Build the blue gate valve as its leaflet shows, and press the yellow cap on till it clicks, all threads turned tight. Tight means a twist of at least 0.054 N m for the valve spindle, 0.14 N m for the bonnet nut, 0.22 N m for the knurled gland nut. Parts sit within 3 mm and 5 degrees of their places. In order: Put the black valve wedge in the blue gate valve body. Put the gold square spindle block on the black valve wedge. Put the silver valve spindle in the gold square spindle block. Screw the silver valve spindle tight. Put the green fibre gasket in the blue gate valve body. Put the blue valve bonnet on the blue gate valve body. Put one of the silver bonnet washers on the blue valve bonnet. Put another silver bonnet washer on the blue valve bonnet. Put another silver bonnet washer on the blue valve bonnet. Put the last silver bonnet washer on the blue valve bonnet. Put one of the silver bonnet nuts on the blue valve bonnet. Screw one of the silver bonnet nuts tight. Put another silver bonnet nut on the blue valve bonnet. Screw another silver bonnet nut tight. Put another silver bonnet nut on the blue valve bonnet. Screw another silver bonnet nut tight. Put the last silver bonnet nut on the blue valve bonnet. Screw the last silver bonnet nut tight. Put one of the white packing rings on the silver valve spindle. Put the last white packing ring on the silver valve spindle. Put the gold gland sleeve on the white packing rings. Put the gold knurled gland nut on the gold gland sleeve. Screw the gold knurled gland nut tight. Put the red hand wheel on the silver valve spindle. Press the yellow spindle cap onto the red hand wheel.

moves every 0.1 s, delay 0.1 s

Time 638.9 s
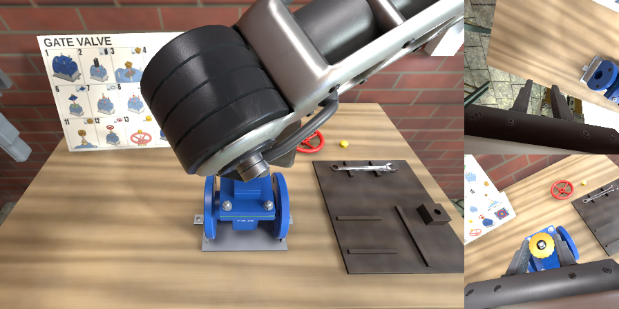C549 R508563309515578561597500476041e563497300 L431555295500600500598500518033e376519252 E500549

R500507500
R500507500
R500507500
R500507500
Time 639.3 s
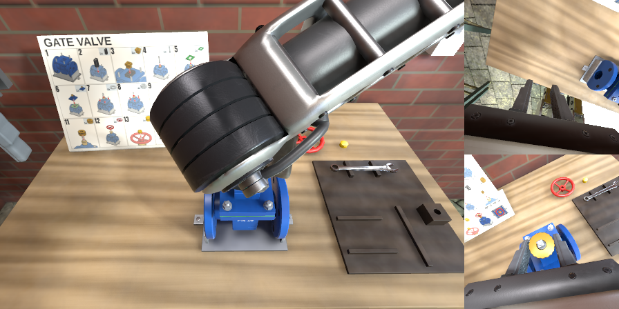C549 R508567309515578561597500476041e562499301 L431555295500600500598500518033e376519252 E500549

R500506500
R500505500
hold
hold
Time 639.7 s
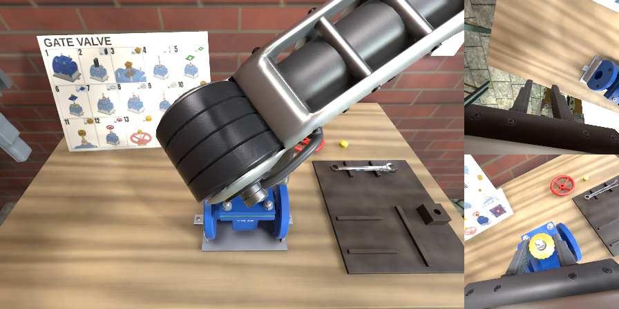C549 R508570309515578561597500476041e561500302 L430555295500600500598500518033e376519252 E500549

R499501500500500500512
hold
hold
hold
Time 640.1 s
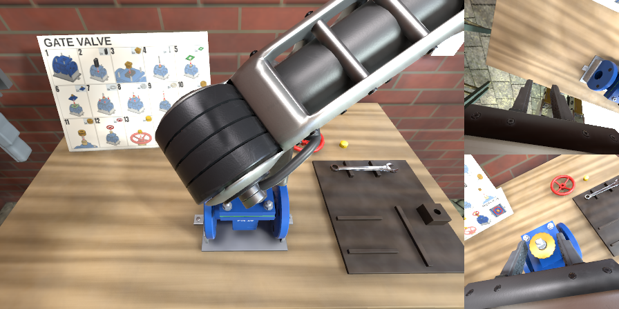C549 R508570309515578561597500476053e561500302 L431555295500600500598500518033e376519252 E500549

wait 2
R500501499487500503500
R500503498475500506500
R500503498471500508500
R499502497471500508500
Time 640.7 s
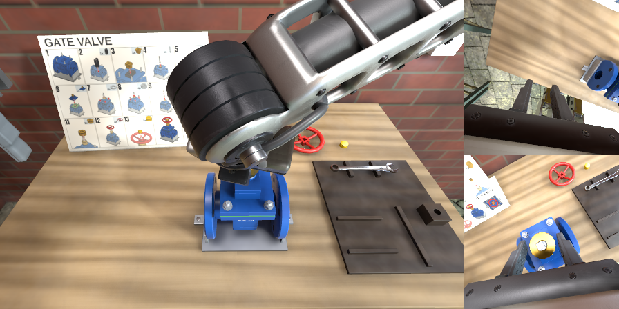C549 R508570309513585551597499476053e568503302 L431555295500600500598500518033e376519252 E500549

R499501496471500508500
R499500497473497507500
R499500498482479503500
R500500499494460500500
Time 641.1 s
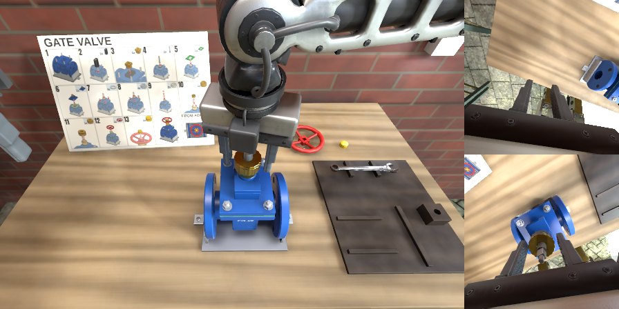C549 R507571307501600506597500478053e579512303 L431555295500600500598500518033e376519252 E500549

R500500499500450500500e500505501
R500500500500448500500
R500500501500449500500
R500500500500449500500
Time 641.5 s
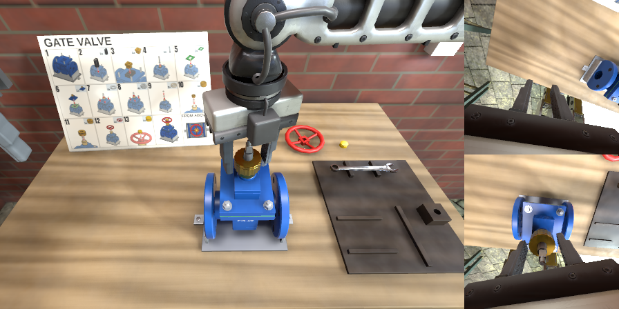C549 R508571307500600500590500543053e580516303 L431555295500600500598500518033e376519252 E500549

R500500500500449500500
R500500500500448500500
R500500500501448500500
R500500500500449500500e502502500
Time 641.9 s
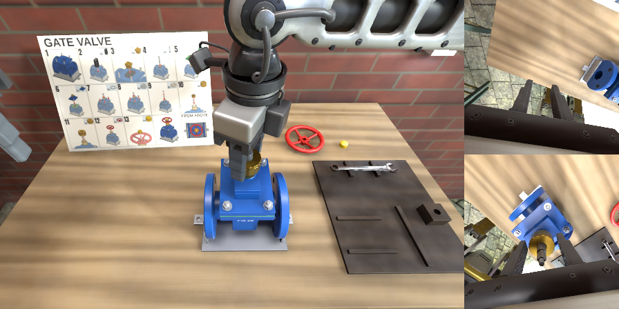C549 R507571307500600500536500593053e579519304 L431555295500600500598500518033e376519252 E500549

R500500500500449500500
R500500500500449500500
R500500500500449500500
R500500500500449500500
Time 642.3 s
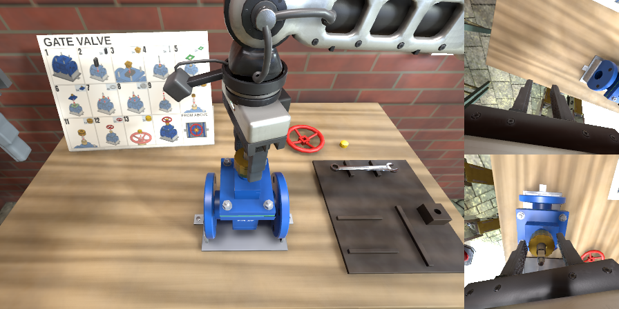C549 R508571307500600500471500596053e579520304 L431554295500600500598500518033e376519252 E500549

R500500500500449500500
R500500500500449500500
R500500500500448500500
R500500500500448500500
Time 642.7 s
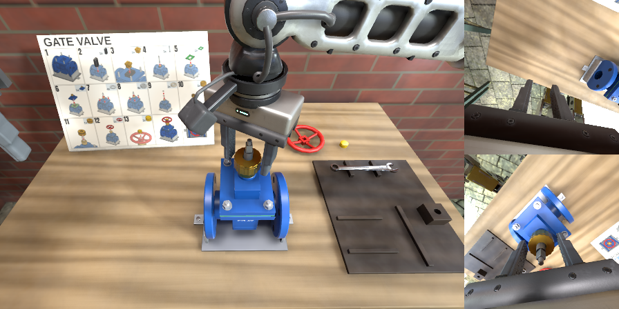C549 R508571307500600500409500541053e579523305 L431554295500600500598500518033e376519252 E500549

R500500500500449500500e501500500
R500500500500449500500
R500500500500449500500
R500501500500449500500
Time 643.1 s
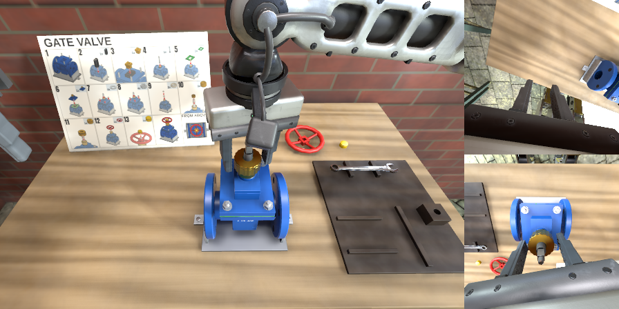C549 R508571307500600500406500466053e579525305 L431555295500600500598500518033e376519252 E500549

R500500500500449500500
R500500500500452500500
R500500500500470500500
R500500500500489500482
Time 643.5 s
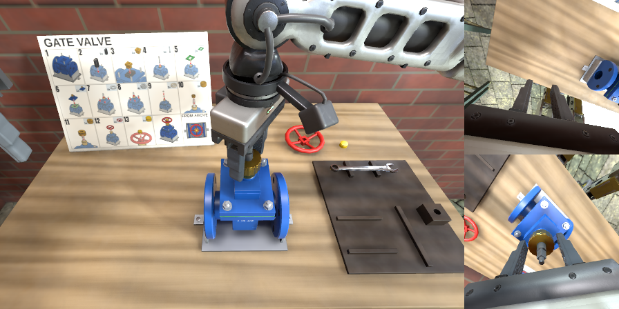C549 R508571307500600500454500411053e579527305 L431555295500600500598500518033e376519252 E500549

hold
hold
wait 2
R500500500500500500492
hold
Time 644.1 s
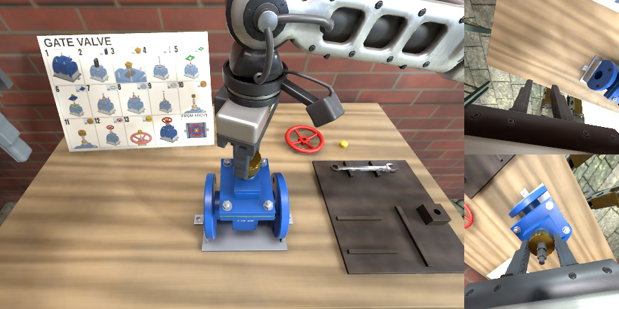C549 R508571307500600500463500407042e579527305 L431555295500600500598500518033e376519252 E500549

hold
R500500500500522500500
R500500500500544500500
R500500500500553500500
R500500500500554500500
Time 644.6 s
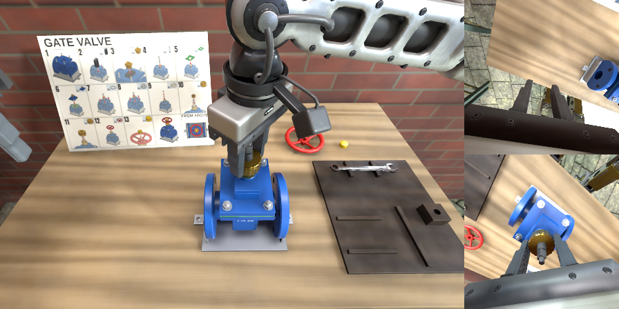C549 R508571307500600500428500430042e579527305 L431555295500600500598500518033e376519252 E500549

R500500500500554500500e501492499
R500500500500554500500
R500500500500554500500
R499500500500553500500
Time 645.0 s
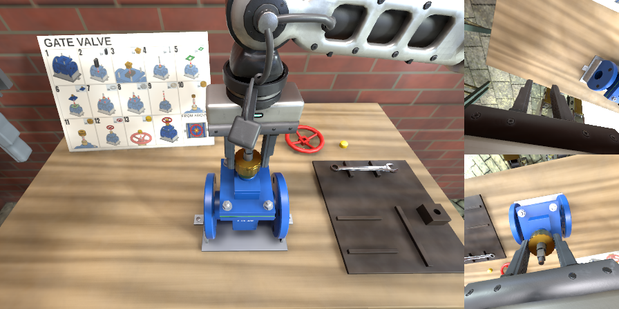C549 R508571307500600500400500493042e579524305 L431555295500600500598500518033e376519252 E500549

R499500500500553500500
R499500500499554500500
R499500500499554500500
R499500500500554500500
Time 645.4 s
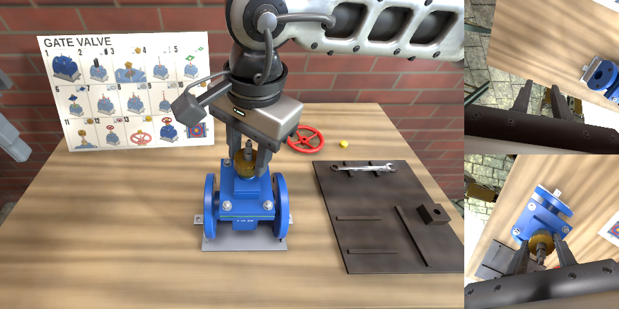C549 R508571307500600500432500573042e579523305 L430555295500600500598500518033e376519252 E500549

R499500500500554500500
R499500500500553500500e500492499
R499500500500553500500
R499500500500554500500
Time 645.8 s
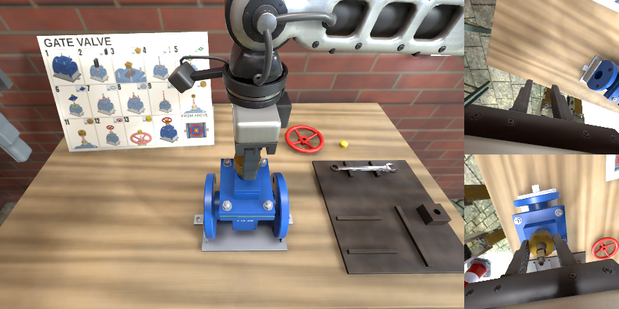C549 R508571307500600500504500600042e580520304 L430555295500600500598500518033e376519252 E500549

R499500500500554500500
R499500500500554500500
R499500500500554500500
R499500500500553500500e501490498
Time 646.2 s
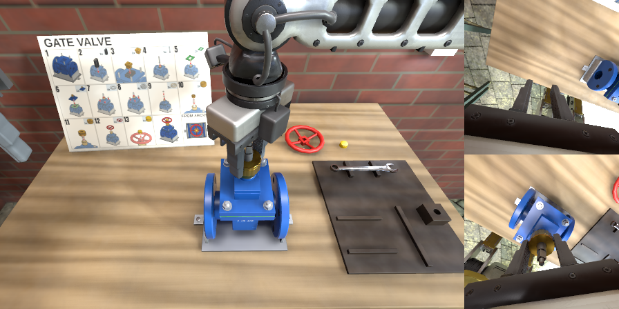C549 R508571307500600500575500566042e580518304 L431555295500600500598500518033e376519252 E500549

R499500500500553500500
R499500500500554500500
R499500500500554500500
R499500500500554500500
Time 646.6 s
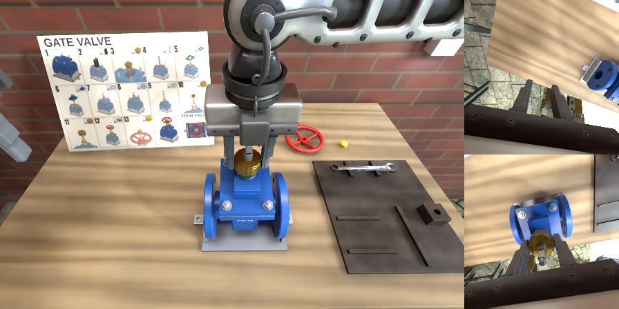C549 R508571307500600500600500493042e579514303 L430555295500600500598500518033e376519252 E500549

R499500500500554500500
R500500500500553500500
R500500500500553500500
R500500500500550500500
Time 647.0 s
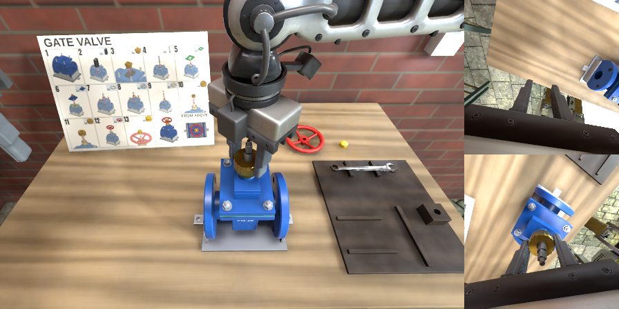C549 R508571307500600500565500424042e579511302 L431555295500600500598500518033e376519252 E500549

R500500500500532500500
R500500500500512500500
hold
hold
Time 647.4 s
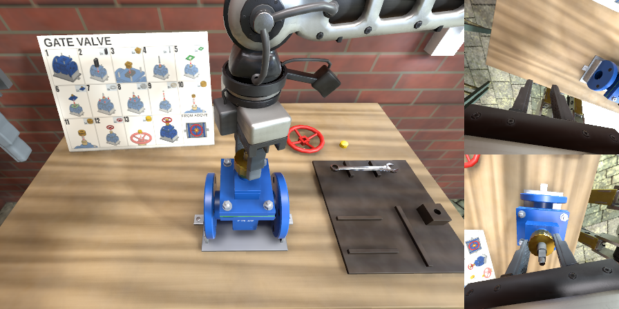C549 R508571307500600500532500405042e579509302 L431555295500600500598500518033e376519252 E500549

R500500500500500500510
hold
hold
hold
R500500500500496500500
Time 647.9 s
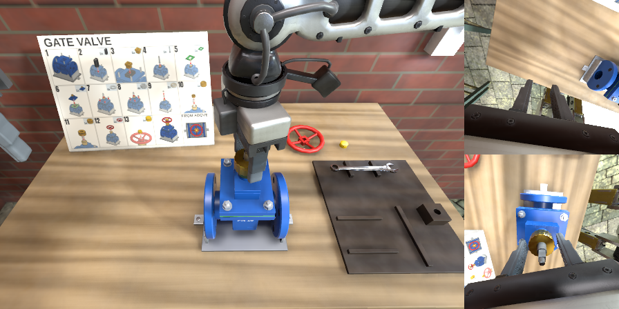C549 R508571307500600500531500405052e579509302 L431555295500600500598500518033e376519252 E500549

R500500500500477500500
R500500500500456500500
R500500500500447500500e501504501
R500500500500445500500
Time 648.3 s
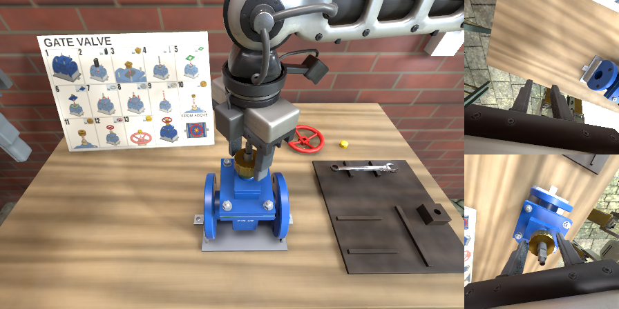C549 R508571307500600500568500427052e579511302 L431555295500600500598500518033e376519252 E500549

R500500500500445500500
R500500500500445500500
R500500500500444500500
R500500500500444501500
